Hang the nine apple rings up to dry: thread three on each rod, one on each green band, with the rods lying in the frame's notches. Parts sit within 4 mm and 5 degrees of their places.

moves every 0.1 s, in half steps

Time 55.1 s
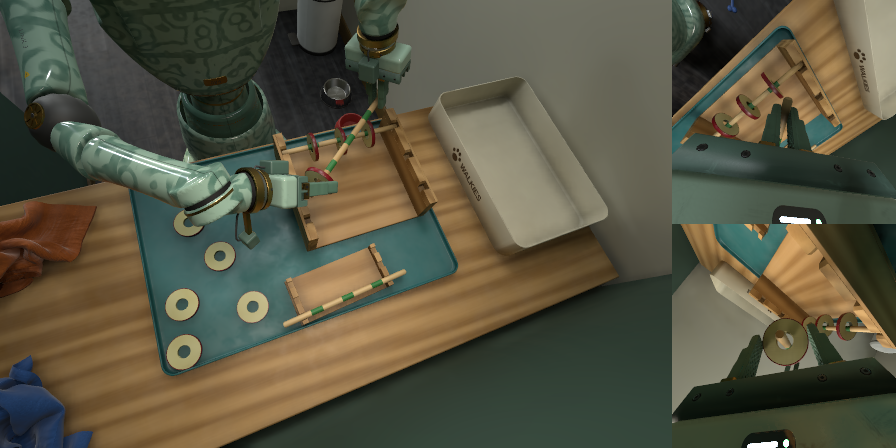C569 R514638320574556538433563538062e410622331 L541637367522597487584474452010e571584434

R548500590e517502507
R548500590
R549500592
R547500586
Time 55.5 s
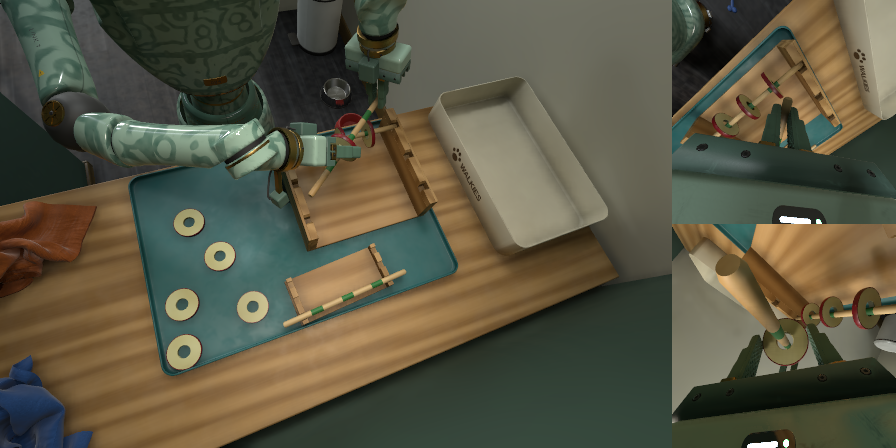C569 R525638339574556538433563538062e415622333 L541637367522597487584474452010e571584434

R543500581
R535500569
R527500555502500499500
R519502536
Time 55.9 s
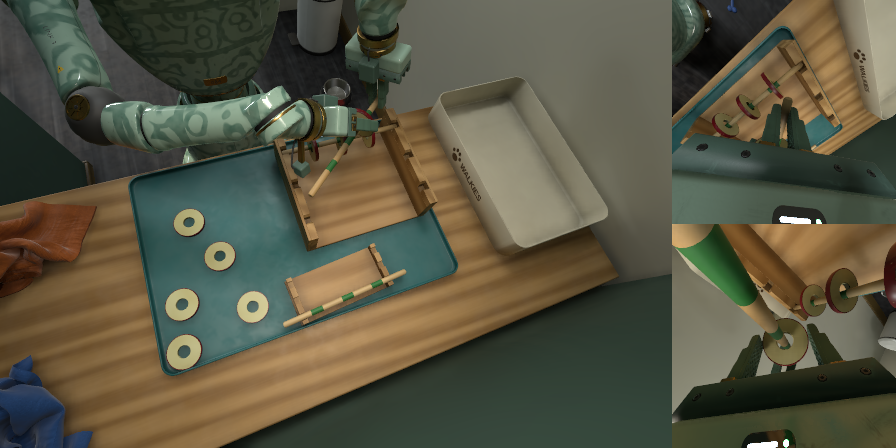C569 R533638353574555538433563538062e421622337 L541637367522597487584474452010e571584434

R511504522
R505502511
hold
hold
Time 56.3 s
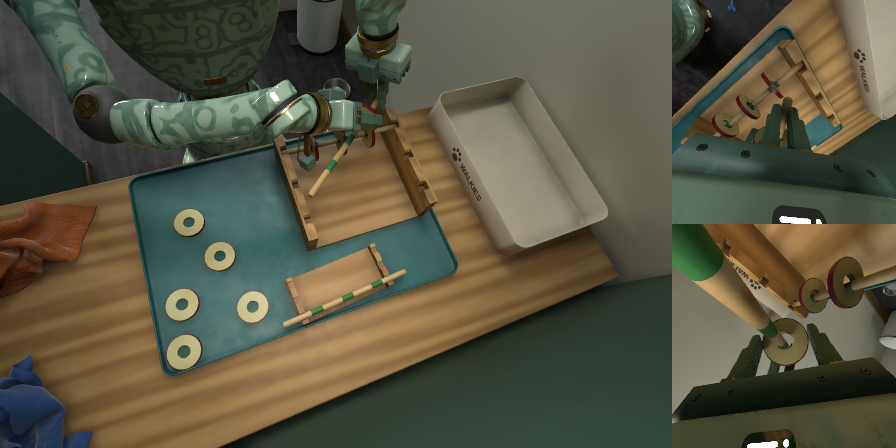C569 R535639356574555538433563539062e423623338 L541637367522597486584474452010e571584434

hold
hold
R498500501500500500518
hold
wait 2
